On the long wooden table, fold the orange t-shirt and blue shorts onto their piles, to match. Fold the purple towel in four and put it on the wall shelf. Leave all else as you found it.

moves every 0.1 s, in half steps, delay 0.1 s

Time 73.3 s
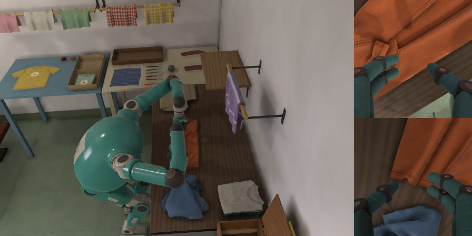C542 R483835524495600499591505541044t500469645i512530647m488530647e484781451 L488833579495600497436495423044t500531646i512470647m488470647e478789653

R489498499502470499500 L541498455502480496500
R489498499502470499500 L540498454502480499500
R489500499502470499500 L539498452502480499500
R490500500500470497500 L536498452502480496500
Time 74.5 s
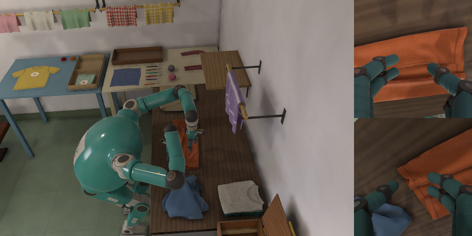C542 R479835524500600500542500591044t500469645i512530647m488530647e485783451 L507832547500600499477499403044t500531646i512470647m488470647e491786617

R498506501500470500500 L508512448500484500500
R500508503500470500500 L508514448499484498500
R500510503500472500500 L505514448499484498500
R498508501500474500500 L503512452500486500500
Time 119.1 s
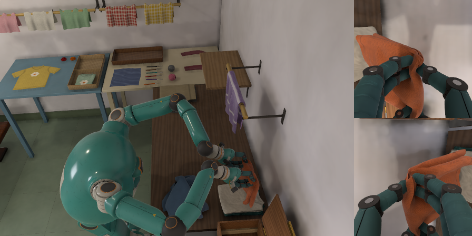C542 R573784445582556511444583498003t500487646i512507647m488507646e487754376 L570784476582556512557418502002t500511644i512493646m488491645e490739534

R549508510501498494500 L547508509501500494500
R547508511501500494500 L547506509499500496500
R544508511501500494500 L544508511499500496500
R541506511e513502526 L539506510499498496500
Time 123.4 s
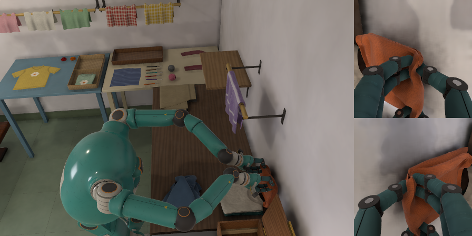C542 R596801450583554512446584498003t500487646i512507647m488507646e495764391 L593801481583554512554416502002t500511644i512493646m488491645e493755525

R483498498 L482498499
R478498497501500502500 L477498500
R473498498 L473498498
R469498496 L469500496e497480512
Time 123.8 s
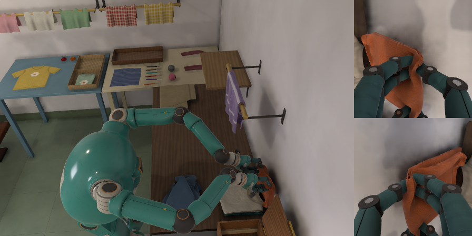C542 R591800450583554512445584498003t500487646i512507647m488507646e493764388 L588801480583554512554416502002t500511644i512493646m488491645e493753529

R466498496 L468498497
R465498497 L465498497
R465502497 L465502497
R465502497 L466500499
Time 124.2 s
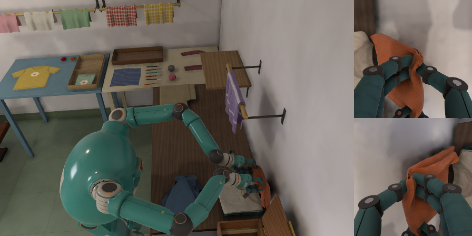C542 R583800449583554512446584498003t500487646i512507647m488507646e491763383 L580801480583554512554416502002t500511644i512493646m488491645e492749532

R465504497 L465502497
R465506497 L465506497
R466510496 L466512496
R466516496 L466516496
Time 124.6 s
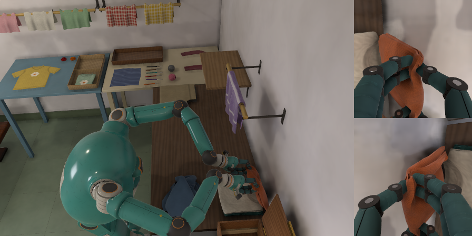C542 R576801449583554512446584498003t500487646i512507647m488507646e489763380 L573802479583554512554416502002t500511644i512493646m488491645e492748535

R466520496499498498500 L465518497500498500500
R468520497500498497500 L468518497
R469520496 L469520496
R469520496 L470522498502500499500
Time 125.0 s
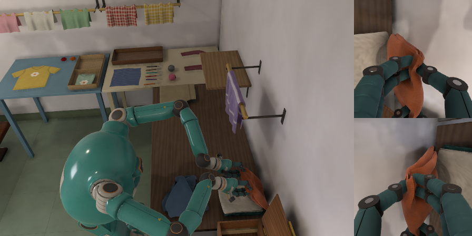C542 R568806448584553512447585498003t500487646i512507647m488507646e487766375 L565806478583554513554416502002t500511644i512493646m488491645e492749536

R470520498 L470522498e500502497
R470522498 L469522496e500502497
R472522497500500497500 L472522497499498498500e502508496
R474526495 L473526498500498497500e502512496
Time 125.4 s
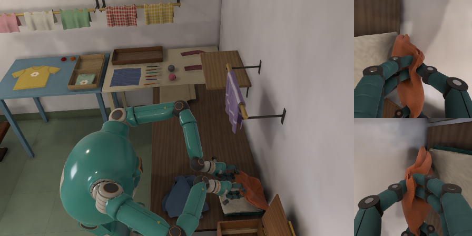C542 R562810447584552512447585498003t500487646i512507647m488507646e485768372 L559811478584553513553415502002t500511644i512493646m488491645e492750535

R474526495500500497500 L474526495500500497500e502512493
R475526497 L474526495
R473532498500500497500 L475532497500500497500
R479526499 L479528499
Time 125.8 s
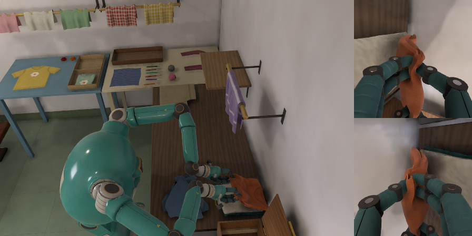C542 R557816446585551512449586498003t500487646i512507647m488507646e484771371 L554816477585551513552414502002t500511644i512493646m488491645e493752534

R480530498 L479530499
R480530498502498499500 L480530498
R482532499e496516498 L482532496500500497500
R483532498500500497500e497516500 L483532498
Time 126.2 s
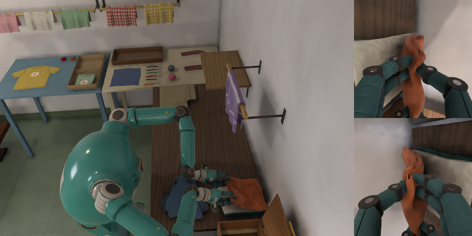C542 R552823446586550513450586498003t500487646i512507647m488507646e482776369 L549824477586550513550413502002t500511644i512493646m488491645e493757533

R484532500 L486532498
R487530500 L489530499
R492528499 L492528499
R493522498 L493522501
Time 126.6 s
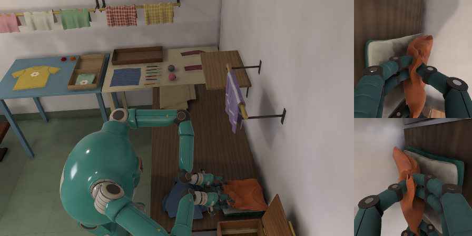C542 R550829446586549513451587498003t500487646i512507647m488507646e482780369 L547830476586549513550413502002t500511644i512493646m488491645e494762531

R494520499 L493518501500500497500
R496514501 L494514499
R497510500 L497512500500500500500
R497506500499500498500
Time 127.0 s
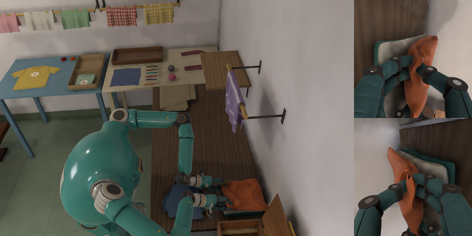C542 R549833446586549513451587498003t500487646i512507647m488507646e481782370 L545833476587548513549413501002t500511644i512493646m488491645e494765530

L500502500e499496496
R500502500
hold
L500502500
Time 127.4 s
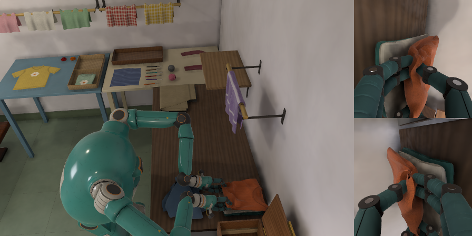C542 R549833446587548513451587498003t500487646i512507647m488507646e481783370 L545834476586548513549413501002t500511644i512493646m488491645e494764530

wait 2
R498500501 L498500501
R497500502 L497502502
R495502504 L495502504
R494504505 L494502505
